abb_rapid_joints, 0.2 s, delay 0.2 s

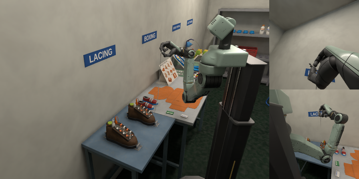R joints 86 41 126 105 -78 10, 346 -308 652, 82 48 -32, 46 -20 87, 0, tips 28 43 128, 25 66 130, 8 54 76, -13 51 68. Torso joints 654. Base. Camera 508 1066 1002, 2 -90 -43, -100 -2 -1
MoveAbsJ [86.0,41.3,126.0,104.8,-77.6,10.3], vmax, fine, tool0;
g_MoveTo 0.0;
Set_thumb [27.7,43.3,128.5];
Set_index [24.8,66.1,129.9];
Set_middle [8.2,54.1,75.9];
Set_ring [-13.4,51.3,68.0];
Set_torso [653.7];
Set_base [0.0,0.0,0.0];

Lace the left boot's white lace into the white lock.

MoveAbsJ [85.5,42.8,115.6,94.9,-74.5,13.9], vmax, fine, tool0;
Set_thumb [28.9,57.4,122.4];
Set_index [26.9,54.3,123.1];
Set_middle [8.2,54.2,76.4];
Set_ring [-13.3,51.3,67.9];
Set_base [0.2,0.0,0.0];
